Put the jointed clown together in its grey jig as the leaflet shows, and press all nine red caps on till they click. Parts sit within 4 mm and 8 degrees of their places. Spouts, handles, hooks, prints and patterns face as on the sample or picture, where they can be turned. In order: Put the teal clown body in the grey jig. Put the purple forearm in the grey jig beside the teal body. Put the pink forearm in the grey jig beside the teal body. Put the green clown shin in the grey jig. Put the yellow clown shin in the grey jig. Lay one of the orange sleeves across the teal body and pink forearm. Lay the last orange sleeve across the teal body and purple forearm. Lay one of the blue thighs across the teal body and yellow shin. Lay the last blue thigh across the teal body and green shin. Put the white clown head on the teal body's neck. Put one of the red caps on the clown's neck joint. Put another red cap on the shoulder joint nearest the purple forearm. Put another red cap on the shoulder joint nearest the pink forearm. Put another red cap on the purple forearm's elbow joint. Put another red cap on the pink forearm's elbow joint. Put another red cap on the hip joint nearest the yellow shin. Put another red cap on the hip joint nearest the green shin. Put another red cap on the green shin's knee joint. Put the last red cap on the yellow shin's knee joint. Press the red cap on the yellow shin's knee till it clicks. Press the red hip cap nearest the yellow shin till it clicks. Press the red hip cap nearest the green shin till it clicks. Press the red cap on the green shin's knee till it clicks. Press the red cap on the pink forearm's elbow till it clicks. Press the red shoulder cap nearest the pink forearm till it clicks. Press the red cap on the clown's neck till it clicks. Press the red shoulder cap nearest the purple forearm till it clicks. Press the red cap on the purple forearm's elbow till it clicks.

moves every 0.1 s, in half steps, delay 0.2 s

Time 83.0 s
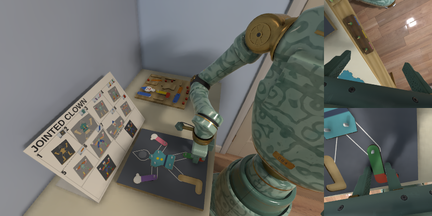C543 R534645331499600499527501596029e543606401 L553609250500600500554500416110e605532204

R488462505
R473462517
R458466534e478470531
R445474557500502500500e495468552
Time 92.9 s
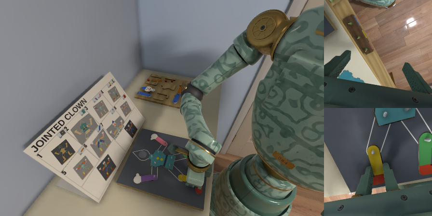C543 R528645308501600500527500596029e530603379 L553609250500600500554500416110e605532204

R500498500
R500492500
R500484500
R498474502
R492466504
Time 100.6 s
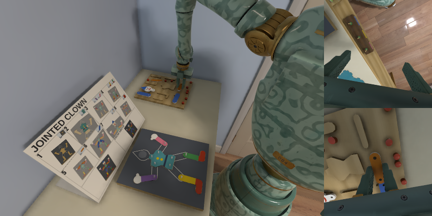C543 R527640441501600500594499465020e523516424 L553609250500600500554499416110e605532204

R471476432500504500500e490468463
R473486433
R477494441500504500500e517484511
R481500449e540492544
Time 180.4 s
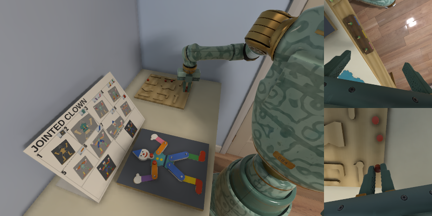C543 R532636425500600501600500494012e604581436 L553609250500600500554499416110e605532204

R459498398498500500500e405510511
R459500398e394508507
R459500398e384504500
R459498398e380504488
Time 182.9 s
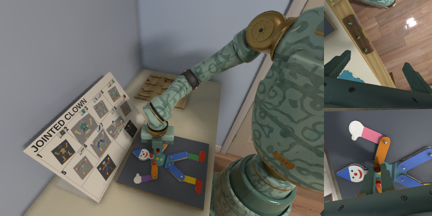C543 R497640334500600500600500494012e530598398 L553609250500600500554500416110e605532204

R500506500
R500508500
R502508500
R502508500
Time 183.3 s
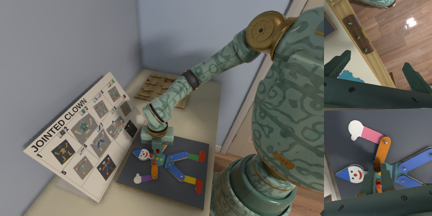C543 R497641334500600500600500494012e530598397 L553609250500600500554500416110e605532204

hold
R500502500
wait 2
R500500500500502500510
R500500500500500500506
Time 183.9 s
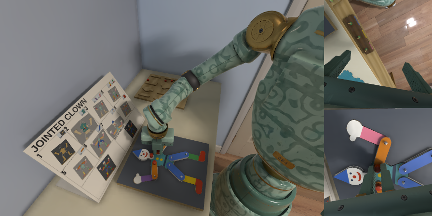C543 R497642334500600500600500494012e531599397 L553609250500600500554500416110e605532204

R500500500
hold
R502496500
R502494500
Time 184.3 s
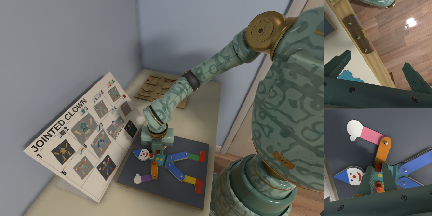C543 R497643334500600500600500494018e531599397 L553609250500600500554500416110e605532204

R500488500
R500482502
R504478508
R509478520
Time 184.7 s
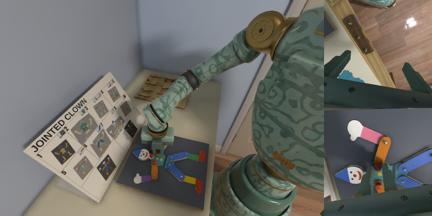C543 R497641334500600500600500494018e530598397 L553609250500600500554500416110e605532204

R516480539500500500504e508486540
R525484563e523482563
R532490582e534476584
R537496594e543468594
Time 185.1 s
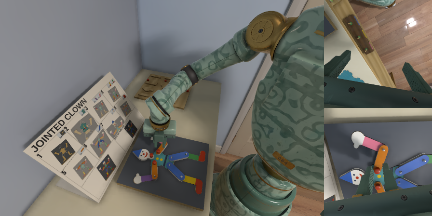C543 R499637340500600500600500494022e530596403 L553609250500600500554500416110e605532204

R541500600e553460597
R541500600e561452593
R541500602e572452586
R541500600e584460574
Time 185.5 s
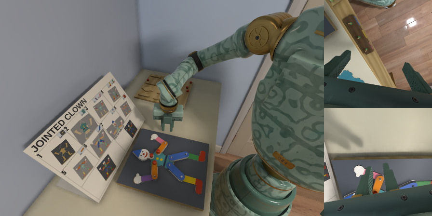C543 R507636361500600500600500494022e539589422 L553609250500600500554500416110e605532204

R541500600e599474559
R539500602e614488544
R541502604e621496526
R541502604e621498514
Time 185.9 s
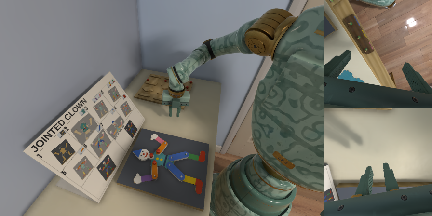C543 R515636382500600499600500494022e557581438 L553609250500600500554500416110e605532204

R541502606
R541502604
R543502604
R543502606e591500479
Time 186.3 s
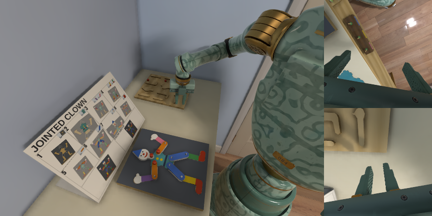C543 R524636404500600500600500494022e582580441 L553609250500600500554500416110e605532204

R541502604e580522462
R539506600e564524461
R538512590e548514470
R532518576e531510478
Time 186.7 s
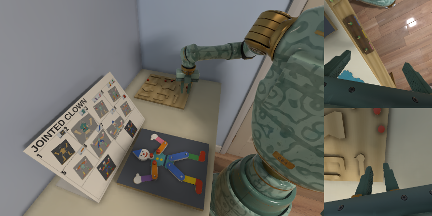C543 R532636426500600500600500494022e602580437 L553609250500600500554500416110e605532204

R521520551
R513520529500500500500
R507518512
R502512504
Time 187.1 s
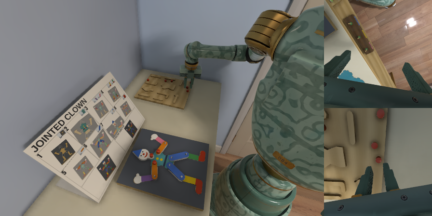C543 R538639439500600500600500494022e609583432 L553609250500600500554500416110e605532204

R500506500
hold
hold
hold
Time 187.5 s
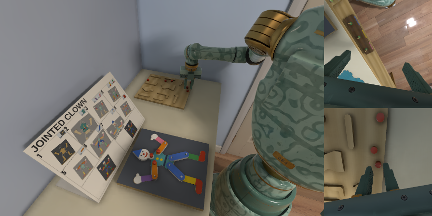C543 R538641440500600500600500494022e609584431 L553609250500600500554500416110e605532204

R500508500
R500514500
R502518500
R502518500
R500514500
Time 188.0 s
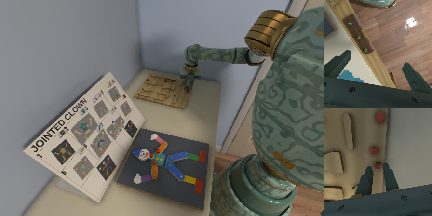C543 R538643440500600500600500494022e609585430 L553609250500600500554500416110e605532204

R500510500
R500506500
hold
R500500500
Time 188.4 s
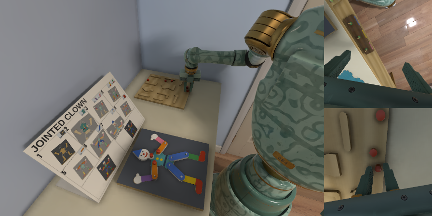C543 R538646440500600500600500494022e609587429 L553609250500600500554500416110e605532204

R502500500500500500477
hold
hold
hold
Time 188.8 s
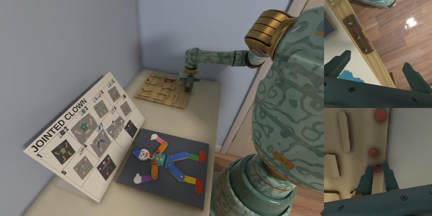C543 R538647440500600500600500494020e609587429 L553609250500600500554500416110e605532204

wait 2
R500492500
R500484500
R500476500e502490508
R498470498e499488510
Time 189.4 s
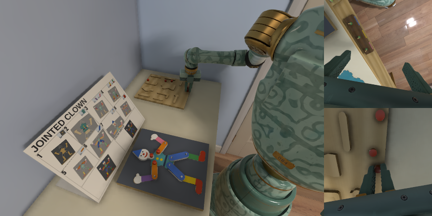C543 R538646440500600500600500494012e609587429 L553609250500600500554500416110e605532204

R495466486
R487466471
R475472447
R466482426
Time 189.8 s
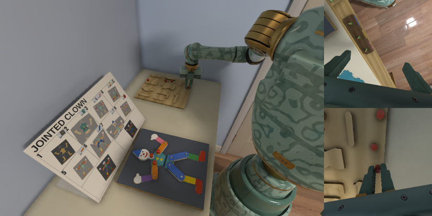C543 R537639438500600500600500493012e609584431 L553609250500600500554499416110e605532204

R458490410e447504519
R455496400e431508519
R453498396e419508518
R455500396e407506515
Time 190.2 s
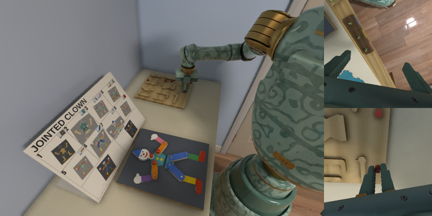C543 R530636422500600501600500493012e602582436 L553609250500600500554499416110e605532204

R455500396e399508509
R455498392e388506502
R457498394e382502492
R459498392e379500482
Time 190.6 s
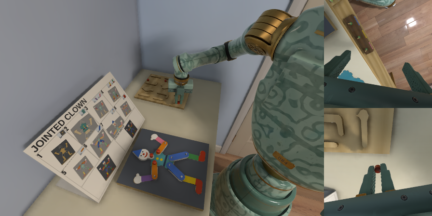C543 R520636399500600501600500494012e582583440 L553609250500600500554499416110e604532204

R461498392e381502468
R461498394e390510454
R463498394e401522437
R465498392498502500500e418536422
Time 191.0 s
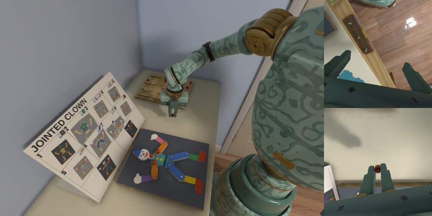C543 R512636376500600501600500494012e556583436 L553609250500600499554499416110e604532204

R465498390e431542408
R468498386e441542399
R472498386e449538395
R472498384e455532392
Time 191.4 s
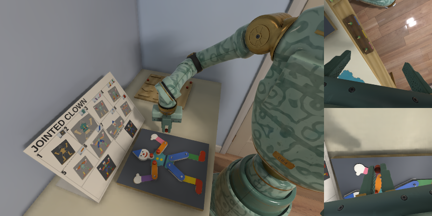C543 R504636354501600501600500493012e537590420 L553609250500600499554499416110e604532204

R472500386e461524390
R474498387e470518388
R477500393
R481504405
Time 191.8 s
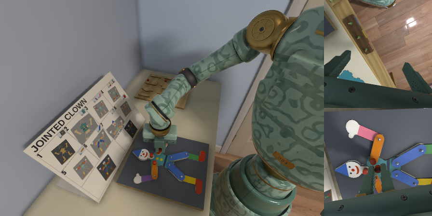C543 R498636330501600501600499493012e527596397 L553609250500600500554499416110e604532204

R486506429
R490508453
R497510476
R501512490
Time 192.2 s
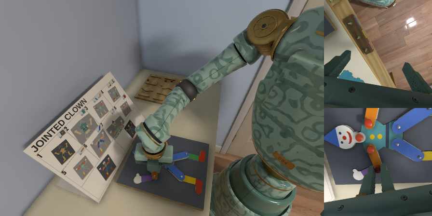C543 R494637312500600501600500493012e524597378 L553609250500600500554499416110e604532204

R500510498
R500506500
hold
hold
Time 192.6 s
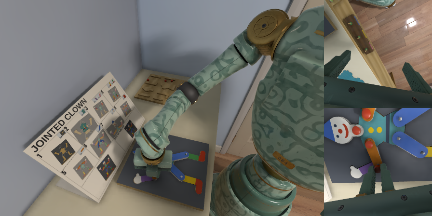C543 R494639310500600500600500493012e525598375 L553609250500600500554500416110e605532204

hold
R502500500
R500502500
R500506500
R500506500
R502508500
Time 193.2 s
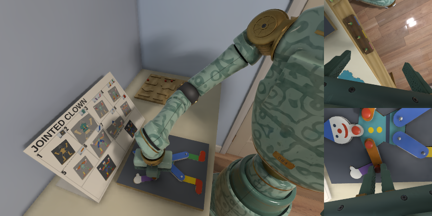C543 R494640310500600500600500493012e525599374 L553609250500600500554500416110e605532204

R502508500
R502506502
R500504502
hold
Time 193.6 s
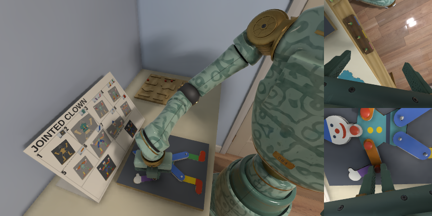C543 R494642310500600500600500493012e526599374 L553609250500600500554500416110e605532204

hold
R500500500500500500510
R500500500500500500506
hold
hold
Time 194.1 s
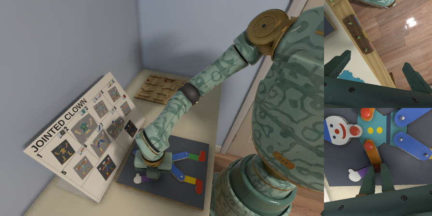C543 R494642310500600500600500493021e526599375 L553609250500600500554500416110e605532204

hold
R502494500
R502488500
R500478500
R500472504e494494502
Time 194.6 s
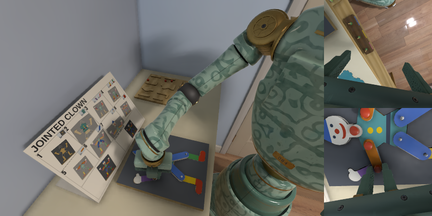C543 R494642310500600500600500493018e526599375 L553609250500600500554500416110e605532204

R503470516
R508472532500500500504
R513478559
R518484583
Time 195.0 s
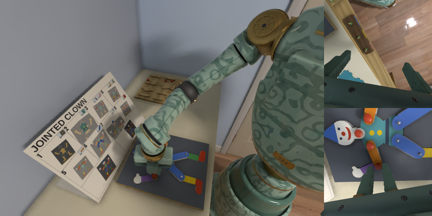C543 R495636312500600500600500493020e524598376 L553609250500600500554500416110e605532204

R521490601e517490601
R525496609e529488608
R526500613e537482610
R528500616e544472612
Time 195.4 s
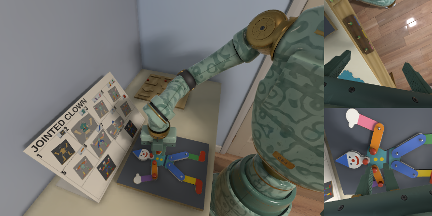C543 R498633331500600500600500493022e525596393 L553609250500600500554500416110e605532204

R528500616e553466609
R530500616e559458605
R530500612e565454597
R530500612e578456588
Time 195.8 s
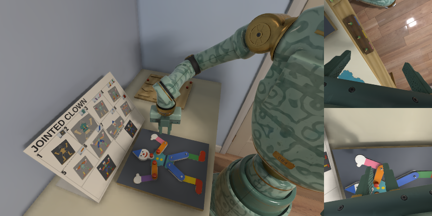C543 R504633355500600499600500493022e535590416 L553609250500600500554500416110e605532204

R533500610e592468573
R535502610500498500500e607484555
R536502612e618496538
R538500614e621502522
